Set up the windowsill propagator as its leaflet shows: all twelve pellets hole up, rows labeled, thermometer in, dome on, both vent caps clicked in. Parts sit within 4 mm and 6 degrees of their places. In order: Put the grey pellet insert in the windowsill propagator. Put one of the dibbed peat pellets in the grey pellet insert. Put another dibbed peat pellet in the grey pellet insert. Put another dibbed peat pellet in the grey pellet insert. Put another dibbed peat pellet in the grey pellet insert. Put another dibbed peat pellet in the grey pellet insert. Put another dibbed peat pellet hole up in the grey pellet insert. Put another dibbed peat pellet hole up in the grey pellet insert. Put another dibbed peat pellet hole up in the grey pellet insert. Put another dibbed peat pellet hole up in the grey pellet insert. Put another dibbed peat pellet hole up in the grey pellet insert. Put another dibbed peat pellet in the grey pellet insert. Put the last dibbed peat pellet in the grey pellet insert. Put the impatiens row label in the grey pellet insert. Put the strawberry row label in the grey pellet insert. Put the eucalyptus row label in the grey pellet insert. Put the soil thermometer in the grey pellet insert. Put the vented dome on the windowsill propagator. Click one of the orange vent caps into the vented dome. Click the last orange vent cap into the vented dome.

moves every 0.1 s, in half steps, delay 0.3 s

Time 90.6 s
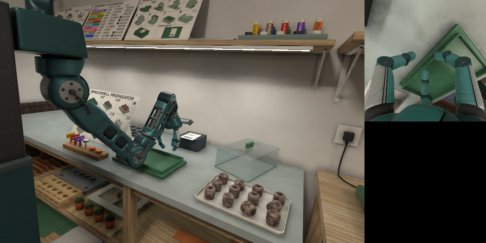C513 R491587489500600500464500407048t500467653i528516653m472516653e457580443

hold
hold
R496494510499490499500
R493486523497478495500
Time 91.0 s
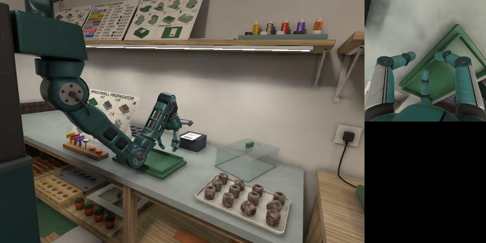C513 R491587489500600500464500407048t500467653i528516653m472516653e457581443

R491478535497468492500
R488476540495464490500
R487470545495462490500
R485468551496462489500
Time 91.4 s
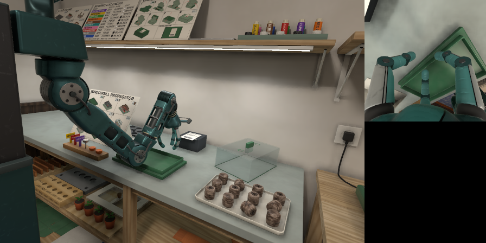C513 R491585491502600499474499404048t500467653i528516653m472516653e457580445

R482464556498462487500
R480460562496462486500
R477456568496462483500
R473454572497464482500
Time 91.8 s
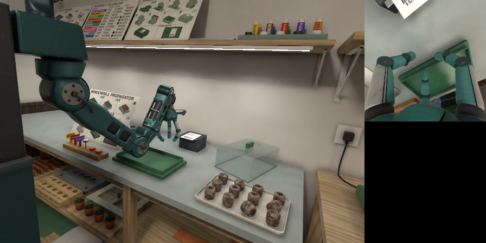C513 R489580500509600497497497400048t500467653i528516653m472516653e457574452

R470452573500464482500
R470452573503464481500
R470452573503464481500
R469452574503464481500
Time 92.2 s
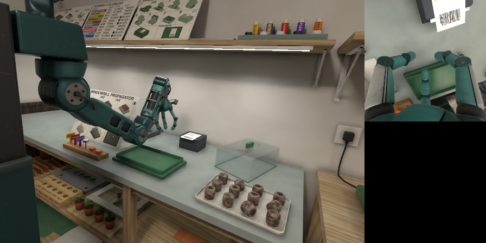C513 R483570516523597499526493404048t500467653i528516653m472516653e454565463

R465452576506464481500
R463454574507464483500
R463458572507464483500
R467466567509464484500
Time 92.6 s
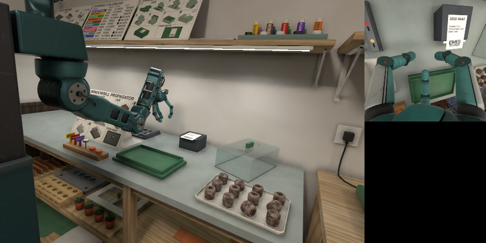C513 R477560531535593508549489414048t500467653i528516653m472516653e449556472

R470480559509462487500
R473492548506462490500
R480504538507462493500
R484512534507460493500
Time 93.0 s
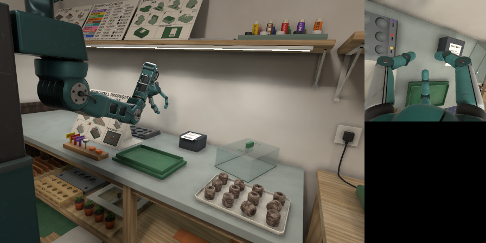C513 R470552546542588523568486428048t500467653i528516653m472516653e444548478

R485516529507460495500
R485520526507460495500
R486526525505460497500
R487538523505460497500
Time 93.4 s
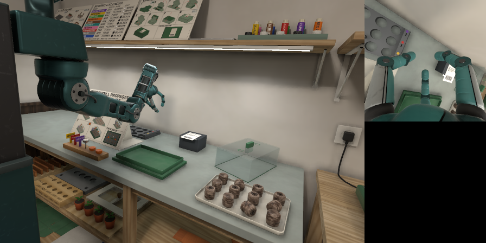C513 R466552555539584538585484449048t500467653i528516653m472516653e443546479

R487562523505460497500
R489590522505462497500
R490606520504464498500
R491604519506466500500
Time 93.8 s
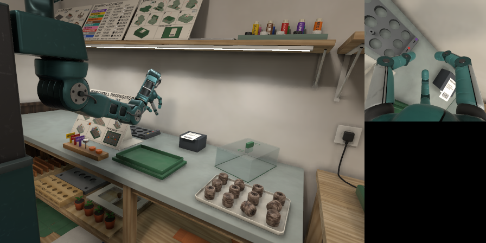C513 R463557560530581550594483471048t500467653i528516653m472516653e444548477

R492588515506472500500
R494566510504480498500
R496534504501488499500
R499512501
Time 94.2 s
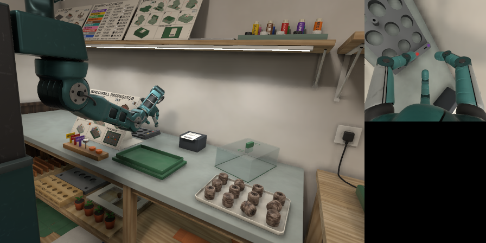C513 R460580565515579560598482499048t500467653i528516653m472516653e445555474

hold
hold
hold
hold
